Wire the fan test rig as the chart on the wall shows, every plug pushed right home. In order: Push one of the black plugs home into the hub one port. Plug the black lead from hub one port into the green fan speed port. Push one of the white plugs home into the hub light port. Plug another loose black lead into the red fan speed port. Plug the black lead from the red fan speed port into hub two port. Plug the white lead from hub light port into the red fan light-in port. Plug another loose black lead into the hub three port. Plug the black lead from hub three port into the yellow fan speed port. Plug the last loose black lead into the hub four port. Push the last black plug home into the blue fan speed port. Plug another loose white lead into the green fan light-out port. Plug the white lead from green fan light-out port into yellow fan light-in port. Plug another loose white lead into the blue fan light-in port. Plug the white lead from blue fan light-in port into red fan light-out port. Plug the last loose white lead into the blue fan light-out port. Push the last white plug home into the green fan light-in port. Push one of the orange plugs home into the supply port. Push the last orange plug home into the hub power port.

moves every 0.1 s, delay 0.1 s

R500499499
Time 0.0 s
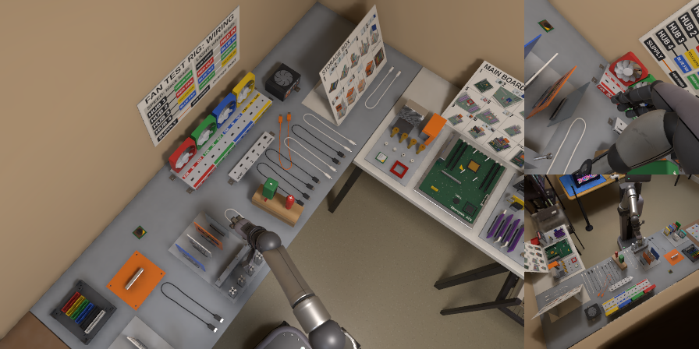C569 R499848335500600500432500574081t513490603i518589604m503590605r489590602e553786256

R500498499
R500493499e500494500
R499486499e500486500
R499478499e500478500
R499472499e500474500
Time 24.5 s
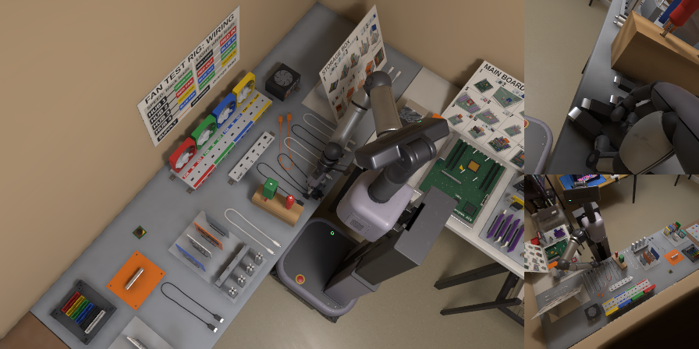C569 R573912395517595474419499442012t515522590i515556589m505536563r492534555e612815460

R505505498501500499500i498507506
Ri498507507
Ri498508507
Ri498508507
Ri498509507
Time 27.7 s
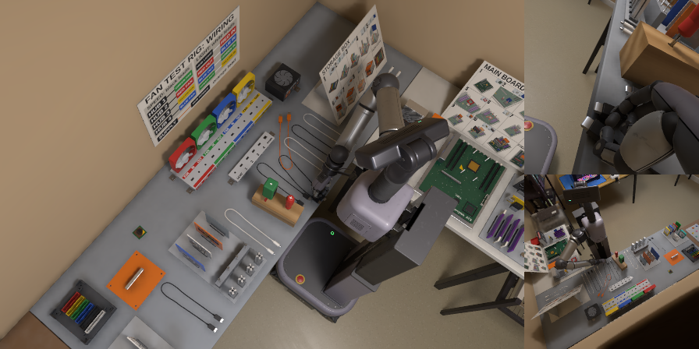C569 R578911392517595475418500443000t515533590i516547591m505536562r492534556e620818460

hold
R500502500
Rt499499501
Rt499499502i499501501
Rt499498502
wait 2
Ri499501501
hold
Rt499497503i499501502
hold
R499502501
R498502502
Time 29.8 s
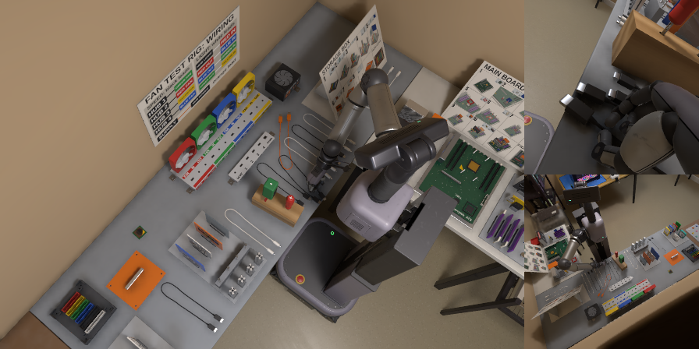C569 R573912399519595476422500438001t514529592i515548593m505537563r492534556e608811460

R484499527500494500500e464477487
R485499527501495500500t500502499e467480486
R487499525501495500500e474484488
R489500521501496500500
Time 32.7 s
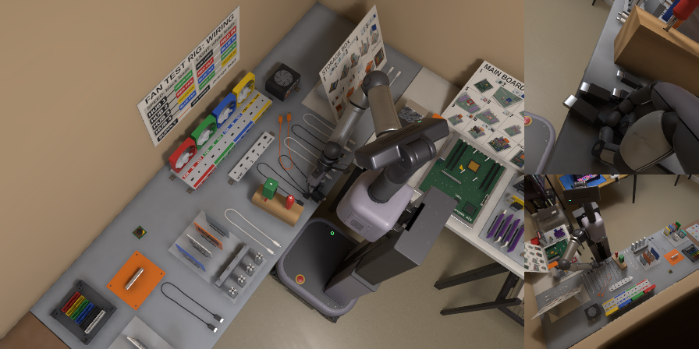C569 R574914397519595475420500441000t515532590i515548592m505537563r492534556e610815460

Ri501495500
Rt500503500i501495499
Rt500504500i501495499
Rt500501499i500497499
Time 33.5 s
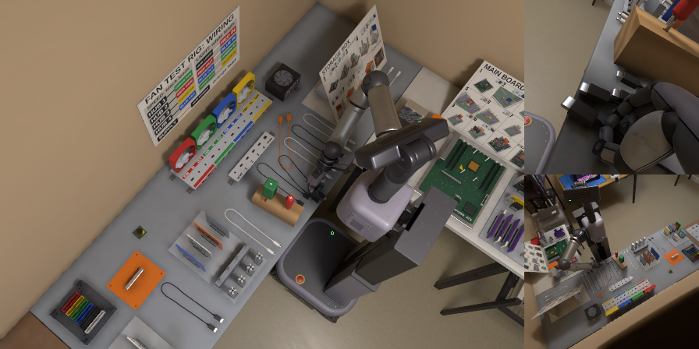C569 R574914397518595475420500441000t515532590i516544592m505537560r492534554e610814460

Ri502489493r500500498
Rm500500497r500500498
Rr500500498
Rm500500497r500500498
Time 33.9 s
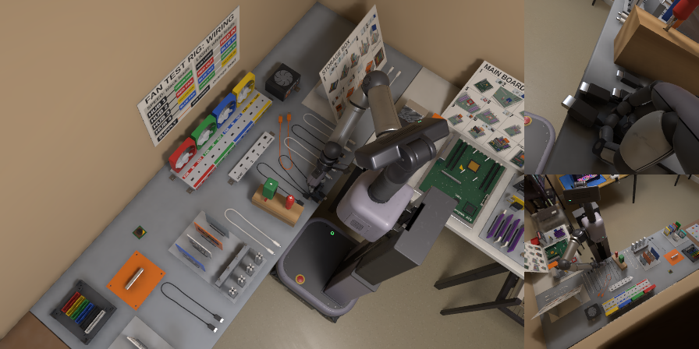C569 R574914397518595475420500441000t515533590i516544592m505537557r492534551e610815460

Rr500500498
Rm500500498r500500498
R498501501m500500498r500501498
R497501503m500501498
R494500506r500501499
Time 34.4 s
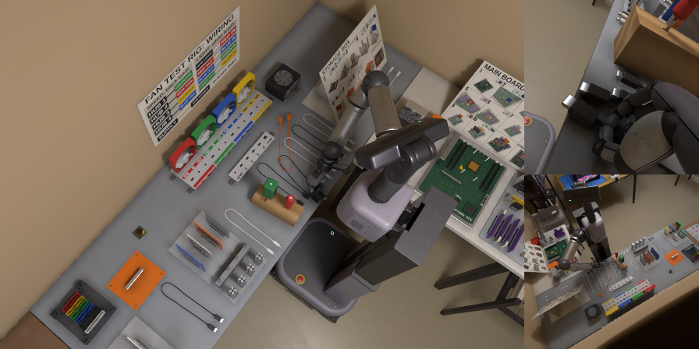C569 R573914397519595475420500441000t515533590i516544592m505537554r492534548e610814460

R492500509r500501499
R491501511
R491501511r500501499
R491501510
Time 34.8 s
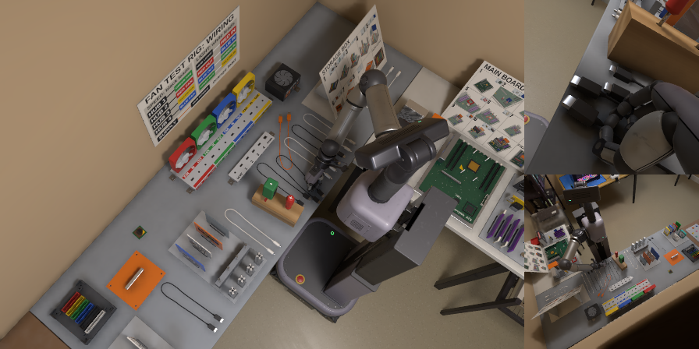C569 R571914400519595475420500441000t515533590i516544592m505538553r492535547e607812460

R492500509
hold
hold
hold
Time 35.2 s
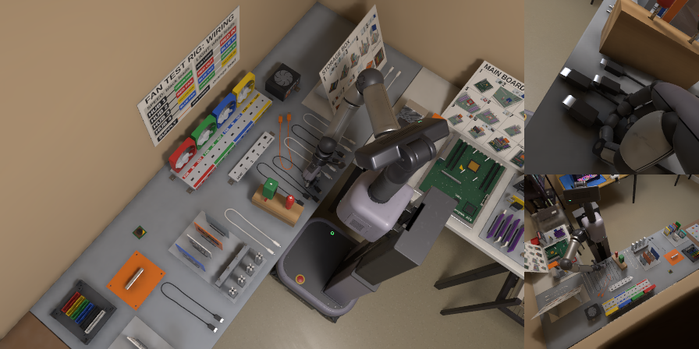C569 R569914403519595475420500441000t515533590i516544592m505538553r492536547e604810459

hold
R498501502
R497501504
R494500509500499500500
R492500513500498500500e482489494
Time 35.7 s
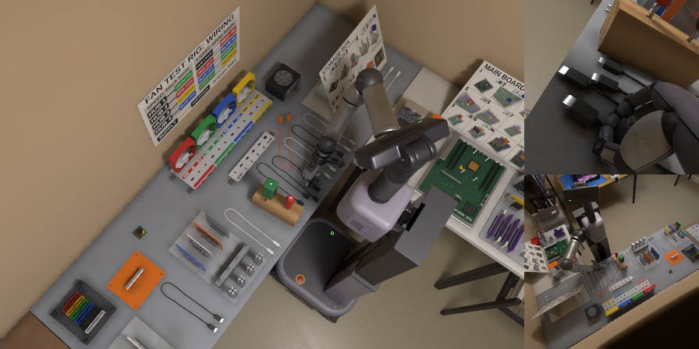C569 R569914404519595475420500441000t515533590i516544592m505538553r492536547e603810459

R490500517501497500500
R488500519501496500500
R488500519
R490500518500497500500
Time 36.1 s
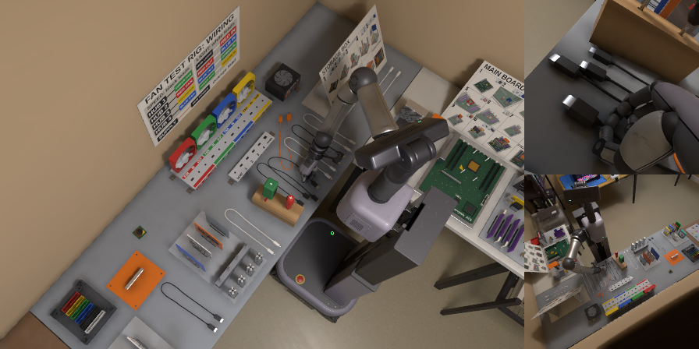C569 R566914410519595476422500438000t515533590i516544592m505538553r492536547e597806457

R492500514
R494501510500498500500
hold
hold
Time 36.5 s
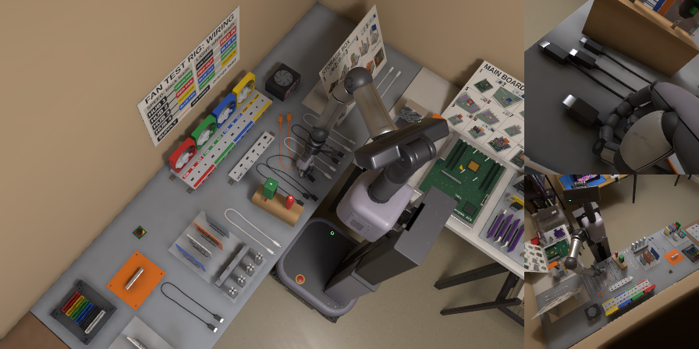C569 R563914414520595476423500436000t515533590i516544592m505538553r492536547e592803455

hold
R500500500
hold
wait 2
Rt501510495i502491494r500500501
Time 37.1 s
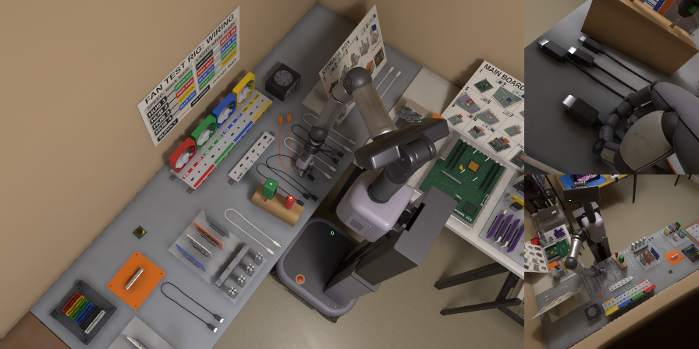C569 R563914415520595477424500436000t515533590i516544592m505538553r492536547e592803455

R500499499t500505497i501496497m500499504r500499504
R500498499t499492501i499510500m500499508
R500497499t499489501i498513500m500499505r500498506
Rt499487501i498514500m500500505r500499506
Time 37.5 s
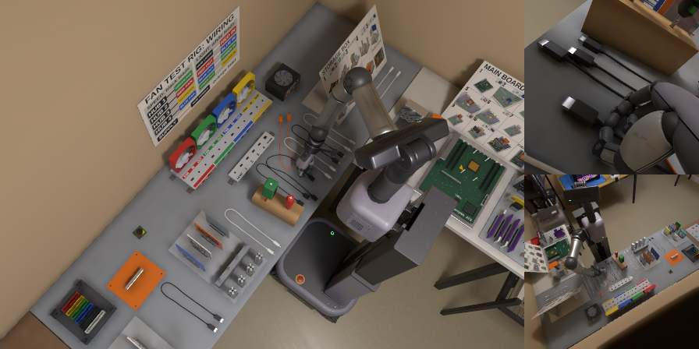C569 R563914415520595477424500436000t515530590i516548591m505536558r492535550e592803455

Rt500493500i499507500m500500503
Ri500502500
Rt500501500
hold
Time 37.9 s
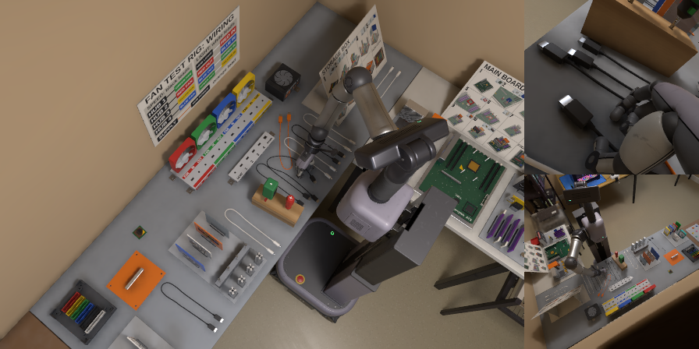C569 R563913415520595477424500436014t514521591i514558592m505536562r492534556e592803455

hold
R499494499
R499488499499500499500
R498479500495499496500
R497474501491499492500
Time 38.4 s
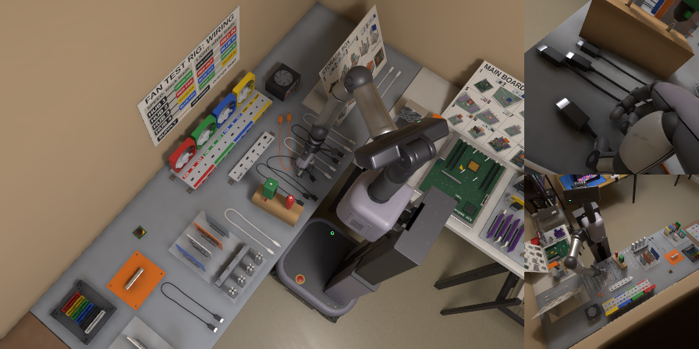C569 R563911415520595476424500436013t514522591i514558592m505536562r492534556e592801454

R496473503488499488500
R496476504487499487500e472486479
R497481503488499488500
R497487502491499491500
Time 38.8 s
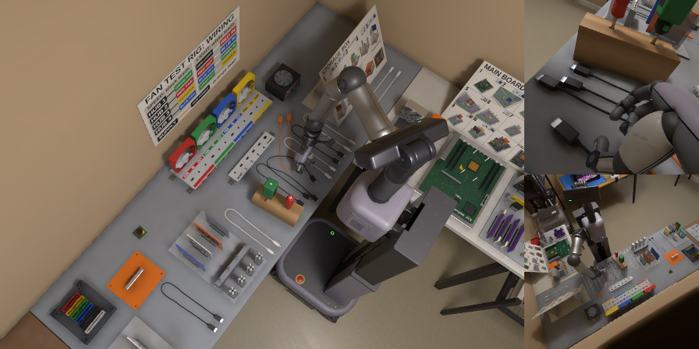C569 R562902416532588464424500435013t514522591i514558592m505536562r492534556e584794449

hold
hold
R500498499499500499500
hold
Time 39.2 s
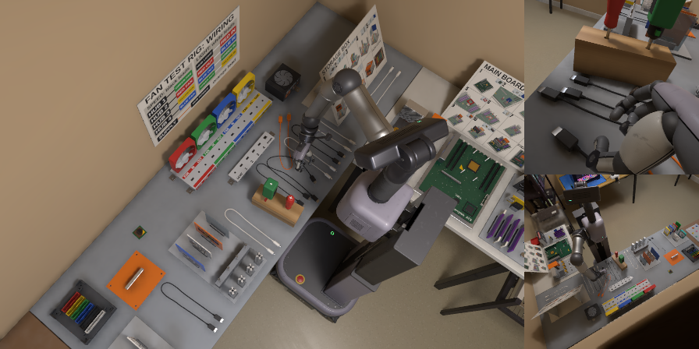C569 R562900416537583458425500434013t514522591i514558592m505536562r492534556e580794446

R500499499
hold
R501500499500502500500
R502500500499504499500
R504501501498508498500
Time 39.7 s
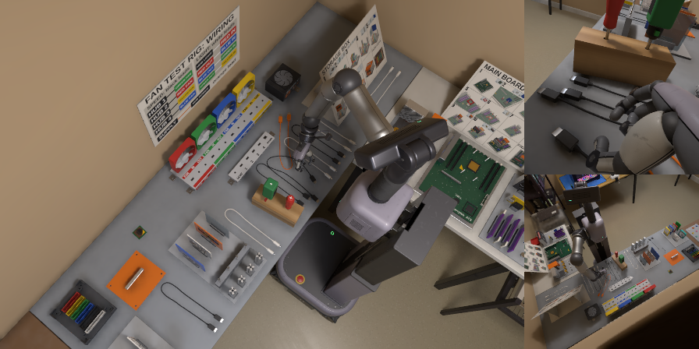C569 R562900416537583457424500435013t514522591i514558592m505536562r492534556e580794446

R506501503496511497500
R507501503496512497500
R506500503497511498500
R504500502498508498500
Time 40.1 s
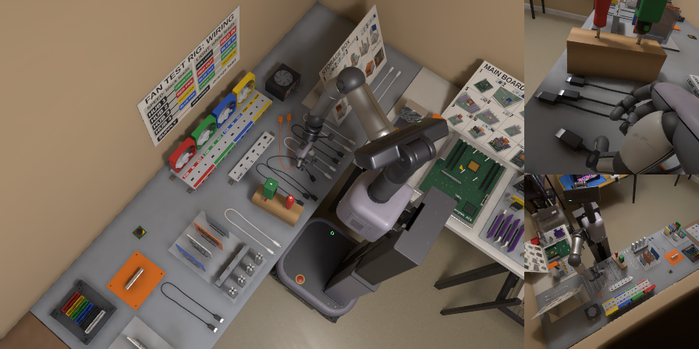C569 R564900417534580450417500444013t514522591i514558592m505536562r492534556e584795449

hold
hold
hold
R503506495
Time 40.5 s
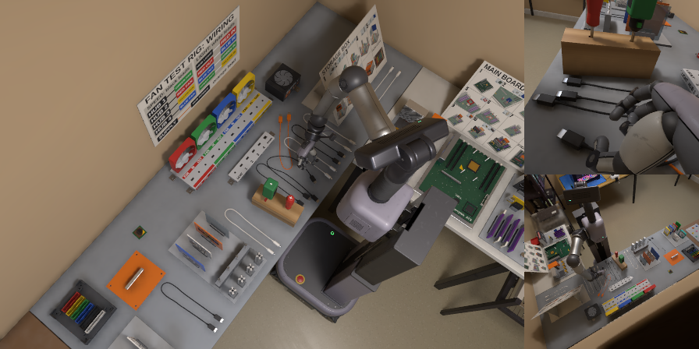C569 R565900417532579447414500449013t514522591i514558592m505536562r492534556e586796450

R506513490
R509521485
R510526483500501500500
R509526485e500526505
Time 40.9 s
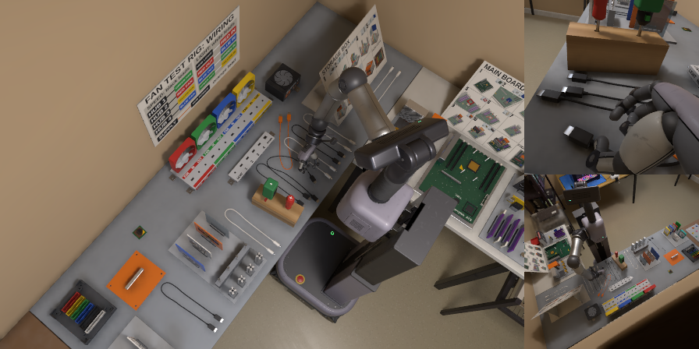C569 R566905414532579447414500449013t514522591i514558592m505536562r492534556e586799451

R508523488e499522503
R505517491
R503511494
R501506496
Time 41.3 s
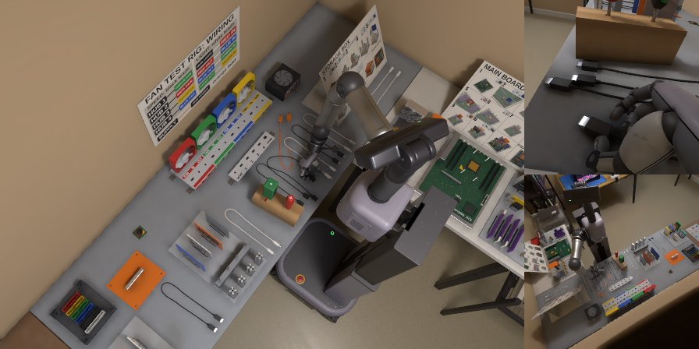C569 R569912411532578447414500449013t514522591i514558592m505536562r492534556e586807453

hold
hold
R501501499500500500500t500504499i500496500
Ri500495500
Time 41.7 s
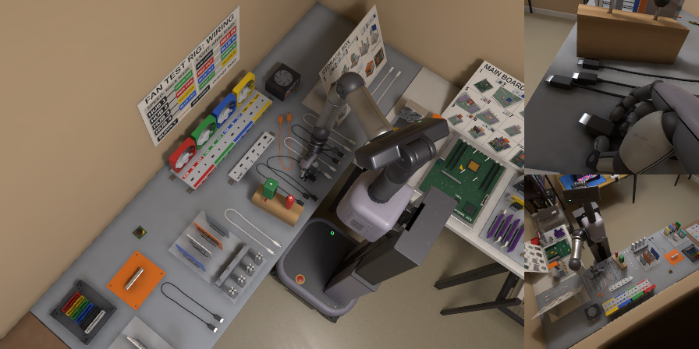C569 R569913410531579447414500449013t514522591i514557592m505536562r492534555e586808453

Ri500495500
Rt500502500i500495500
Rt500502500i501495500
Rt500498500i500499499
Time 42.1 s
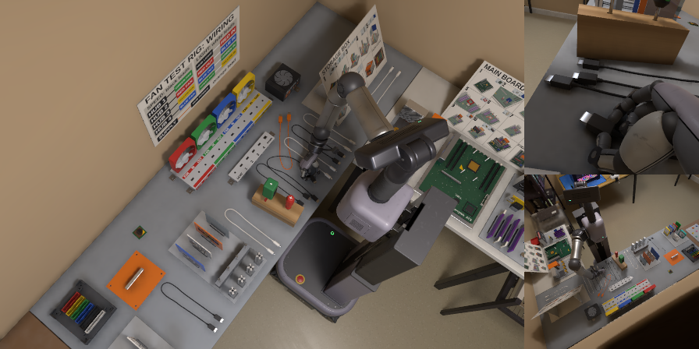C569 R569913410530579447414499449006t514525590i515552592m505536562r492534555e587808453

Rt502513494i503486492m500500499r500500499
Rt504525484i506476481m500500497r500500497
Rt506532475i508472473
Rt505532474i508472472m500500497
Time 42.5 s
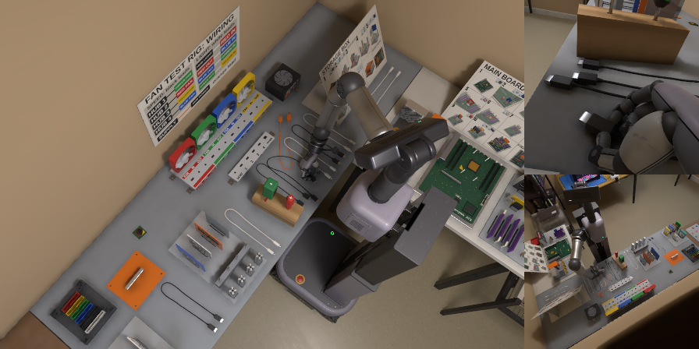C569 R569913410531579447414499449005t515526591i515550592m506536560r492534554e587808453

Rt504532473m500500497r500500498
Ri508470471r500500498
R500501499m500500497r500500498
hold
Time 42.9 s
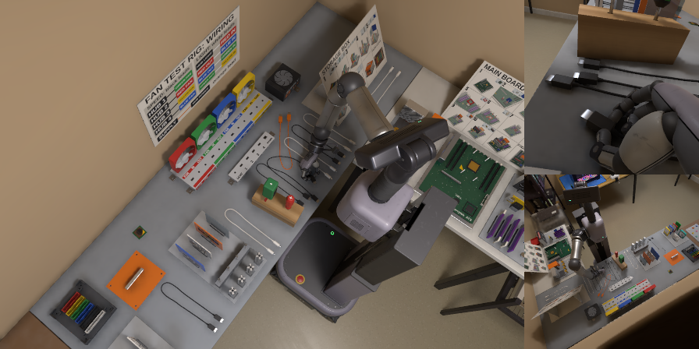C569 R569913410531579447414499449003t516528591i515552592m506536557r492534551e587808453

Rm500500498r500500498
R499502498
Rm500501498r500501498
hold
R500502499
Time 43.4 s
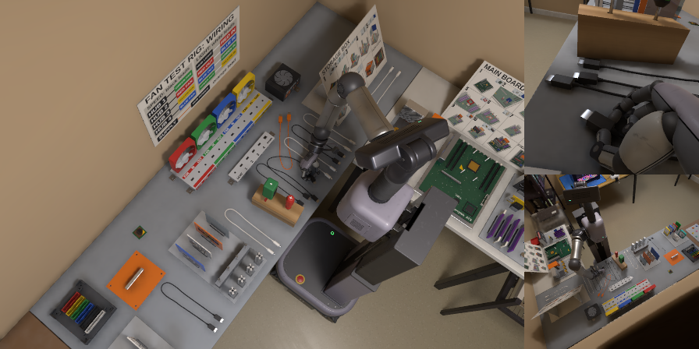C569 R569913410531579447414499449003t516529591i515552592m506537554r492534549e587808453

Rr500501498
hold
hold
R500502499
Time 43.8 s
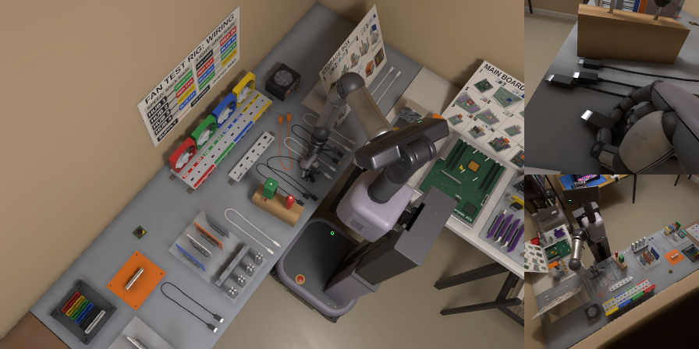C569 R569913410531579447414499449004t516529590i515553592m506537553r492536547e587808453

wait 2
R498491499503499501500
R495479499507498504500
R491461498512497508500t504527476i508469472r500501500
R488447498516496511500t503524480i507470475m500501498r500501499
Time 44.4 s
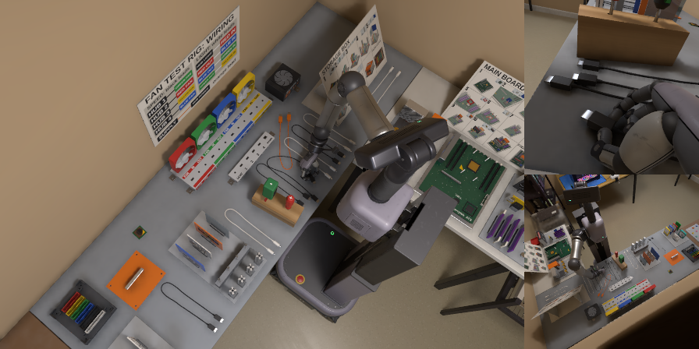C569 R568911410530581449414500449003t516530590i515554592m506537553r492536547e587805453

R483438498519495514500t502521484i506472480e528432490
R477437499522494517500t503522483i507472479m500500499e530434485
R467447500524493519500t503525479i507470475e529451487
R458461501525492521500t503523483i507472479e527474495
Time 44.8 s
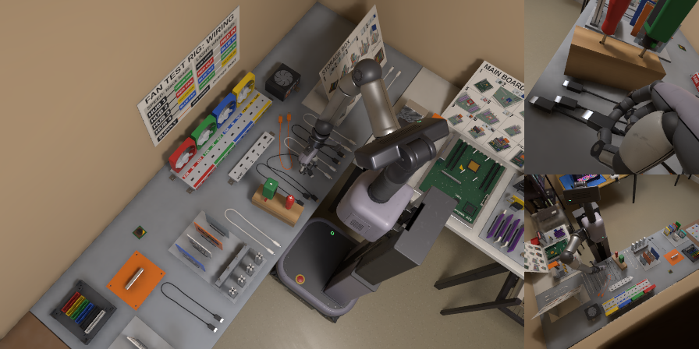C569 R562893411519593469417499444004t516529590i515553592m506538551r492537546e596785451

R449478503526492522500t502519487i506475483m500501499
R442490504526493523500t501515490i505478487
R438497505525493524500t502519486i506476483m500500501
R436499507525494525500t502524482i506475480
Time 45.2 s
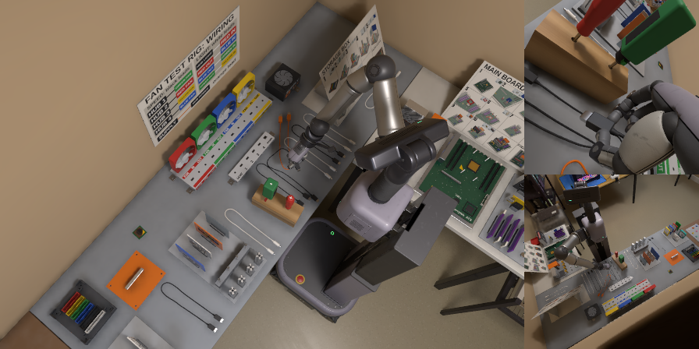C569 R546884413498600500423498436005t516528591i515551593m506539551r492537546e603781451

R435500508524494526500t503527479i507474477r500500501
R435501508524494527500t504529476i508472473e488557512
R435502507523494528500t504531472i508471469e483557506
R437504507522494527500e482555502
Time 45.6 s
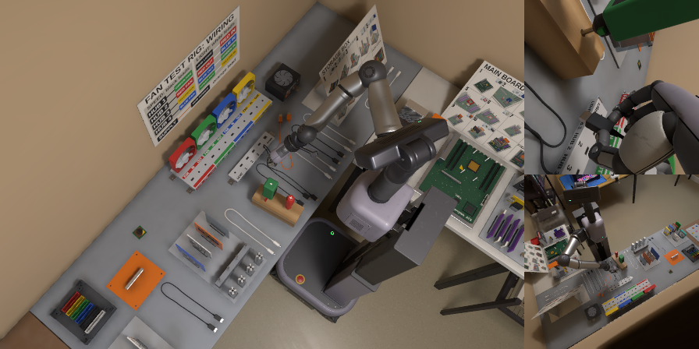C569 R524883418470591527429498430005t516527591i515551593m506538552r492537546e601797457

R443504506519495525500t504532472i509469468
R451504505516496522500t504530473
R462503503512496517500
R473503502509497513500
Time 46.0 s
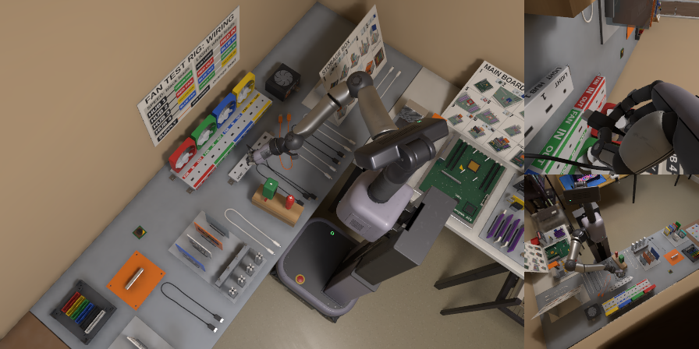C569 R504884422445571545434496425003t516531590i515554592m506538552r492537547e595813457

R485502500
R493502499503499504500t504526478i509467471
Rt503523482i508469476m500501498r500500498
Rt502519486i507472480r500501498
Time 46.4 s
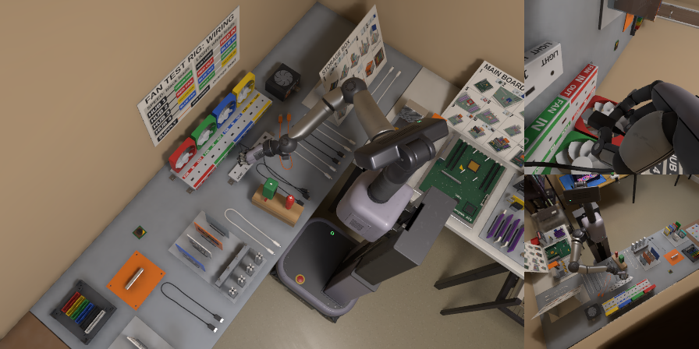C569 R497884423437560549436496423003t516531590i515554592m506538552r492537547e592820456

Rt501516489i506475484
Rt501514491i505477487
Rt501516490m500499501r500500501
R500501499
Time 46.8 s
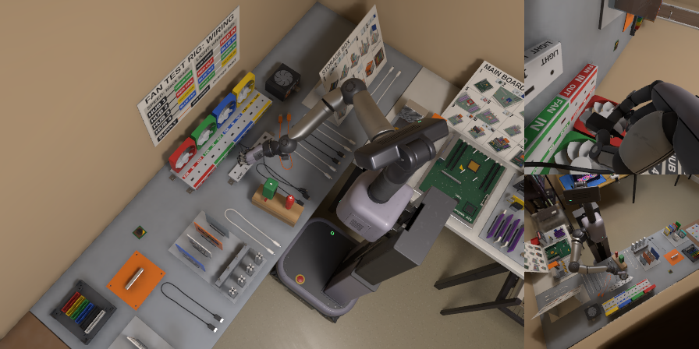C569 R496884423436560549437496423005t516527591i515551593m506539551r492537545e592820456

R500509499t501519489m500499502
R500518499
R500529498
R500534499e499529494
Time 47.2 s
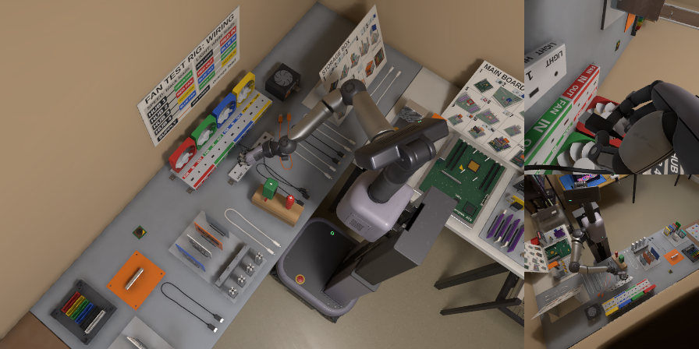C569 R496887423436560549437496423005t516527591i515550593m506538552r492537546e592822455

R500532498e501528494
R501525499
R501515498
hold
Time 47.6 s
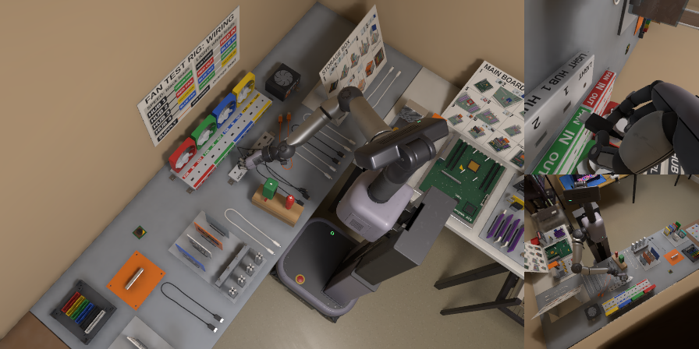C569 R496897423436560549437496423005t516527591i515550593m506538553r492537546e592830453

hold
hold
hold
hold
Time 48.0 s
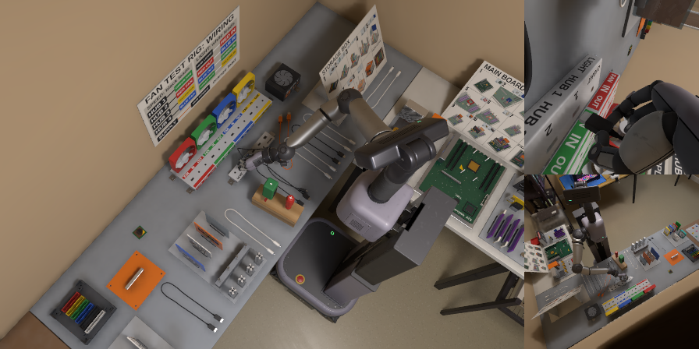C569 R496899423436560549437496423005t516527591i515550593m506538553r492537546e592832453

hold
hold
hold
hold
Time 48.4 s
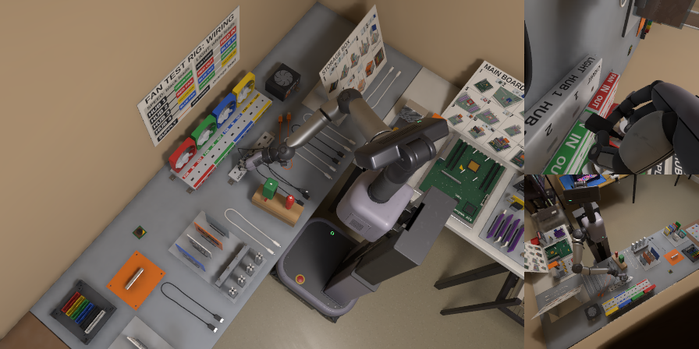C569 R497899423436560549437496423005t516527591i515550593m506538553r492537546e592832453

hold
R500502498501500501500
R501503498501500502500
R501505497501500502500
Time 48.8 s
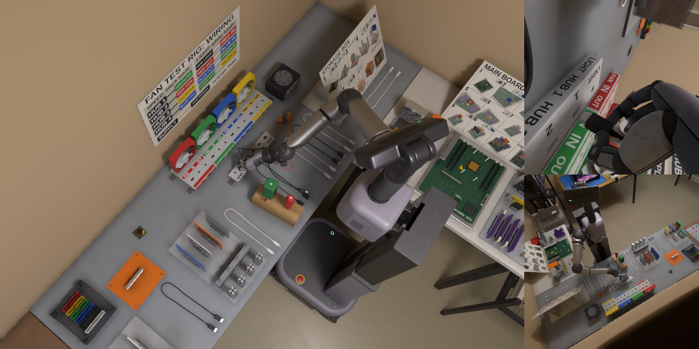C569 R496899423436559549437496423005t516527591i515550593m506538553r492537546e592832453

R501504498
R499503499
R499502499
R498502499
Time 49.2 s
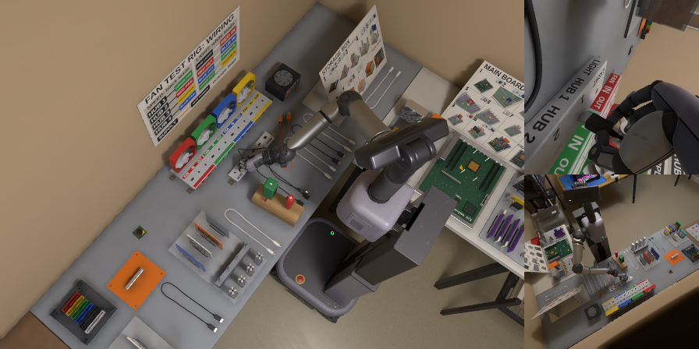C569 R497901422435558550437495423005t516527591i515550593m506538553r492537546e592834452

hold
R499502499
R500502499
hold
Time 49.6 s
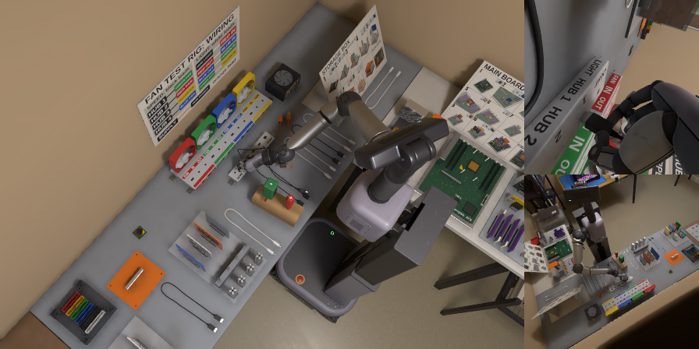C569 R496901422435558549437495423005t516526592i515550593m506538553r492537546e592835452

R501502499
Rt501522486i505478483r500499500
Rt502525483i506476480
Rt503528479i507474476
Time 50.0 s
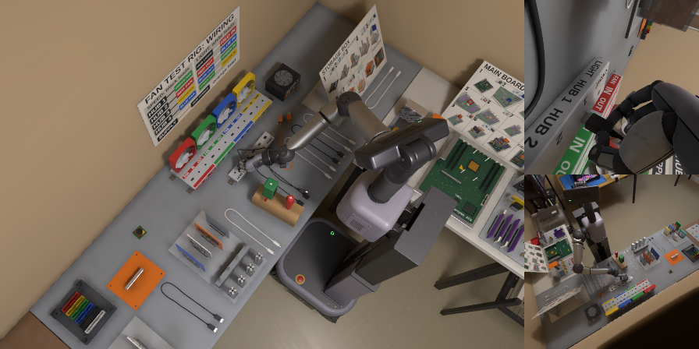C569 R496902422435558549437495423005t516527591i515550593m506538553r492537546e592835452

Rt504530476i508472473
Rt505532472i508471469
Rt506533471i509470467
hold
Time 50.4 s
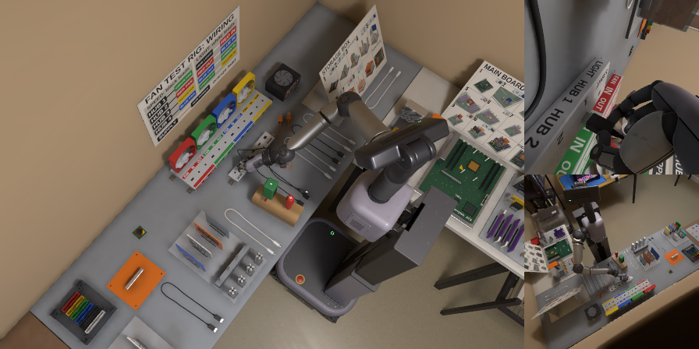C569 R496902422435558549437495423004t515528591i515552593m506538553r492536546e592835452

R500501499t506531473
R498501498499500501500
R498501497498500502500
R498501497
